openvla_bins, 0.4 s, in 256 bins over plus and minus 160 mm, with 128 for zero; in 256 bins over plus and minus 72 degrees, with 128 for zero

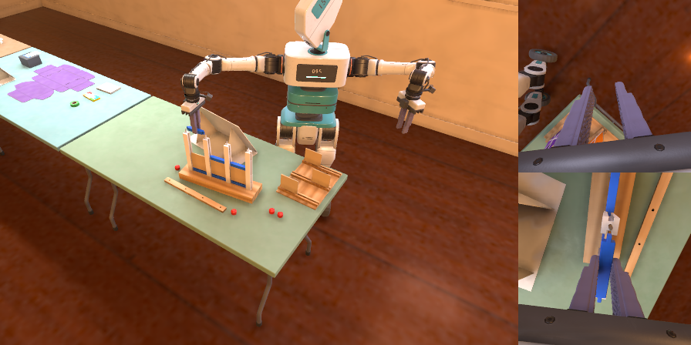R -305 -209 1761, -1 74 67, -43 60 -67, 17. L 671 -208 1702, -1 75 67, 33 63 -70, 32. Base. Camera 1334, 1 -75 -66

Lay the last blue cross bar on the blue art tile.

128 134 133 128 128 128 0 128 128 128 128 128 128 63 128 128 128
